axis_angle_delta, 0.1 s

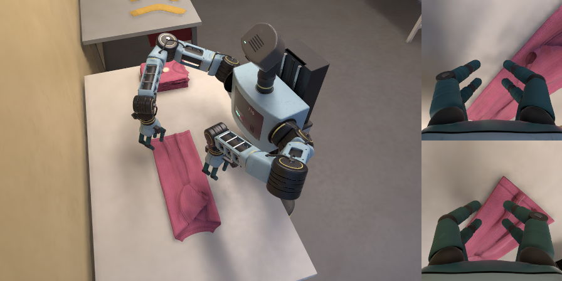R 472 -162 66, 0 0 -100, -89 -45 0, 37, tips 19 -26 131, 19 27 131, -19 27 131, -19 -27 131. L 308 98 73, 0 1 -100, 91 41 0, 37, tips 19 27 131, 19 -26 131, -19 -27 131, -19 27 131. Base. Camera 620 645 1057, -29 -55 -78, -88 47 0

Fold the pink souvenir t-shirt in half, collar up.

right position: -0.2 -1.0 -0.1; rotation: 0.00 0.01 1.00 9.3; gripper: 3.8; thumb: 0.0 -0.1 0.0; index: 0.0 -0.1 0.0; middle: 0.0 0.0 0.0; ring: 0.0 0.1 0.0
left position: 0.1 -3.6 0.2; rotation: -0.07 0.01 1.00 8.3; gripper: 3.9; thumb: 0.0 0.1 0.0; index: 0.0 -0.1 0.0; middle: 0.0 0.0 0.0; ring: 0.0 0.0 0.0
base: 0.0 0.0 0.0
